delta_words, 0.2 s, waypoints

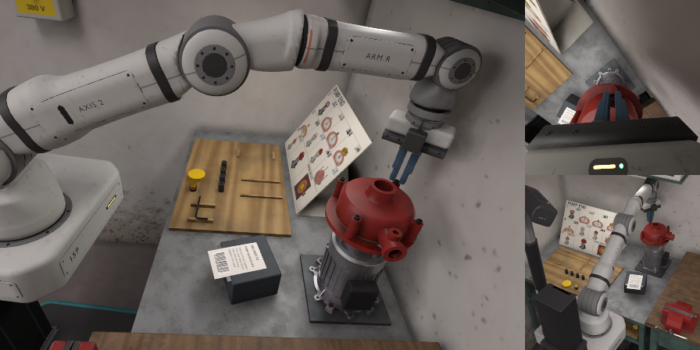R 315 344 522, 0 100 0, 85 0 -53, 8. Base. Camera 637, 6 58 81, 99 -11 0

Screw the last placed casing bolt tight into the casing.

R right 3 near 2 cw 30 close 8
